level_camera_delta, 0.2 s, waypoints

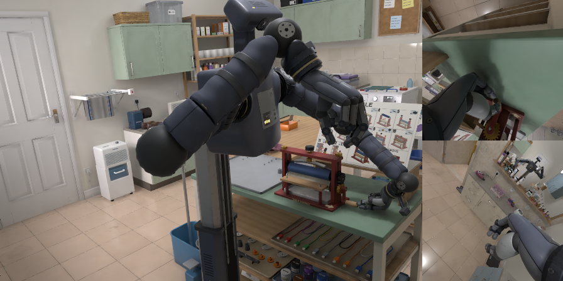R 232 188 633, 0 100 0, 85 0 -53, 15, tips 15 32 124, 24 62 125, 6 62 125, -10 40 66, -22 39 59. L 558 670 1273, -80 32 50, -56 -70 -44, 5, tips 15 -31 124, 16 -59 126, 6 -43 74, -10 -40 66, -21 -39 60. Base. Camera 701, -2 26 97, 100 8 0

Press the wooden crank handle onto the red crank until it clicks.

R500500500501500500501t501500500m500500500r500500499l500500500 L500500500500499501495t499494501i501508500m500499500r500500500l500500500 B500500499
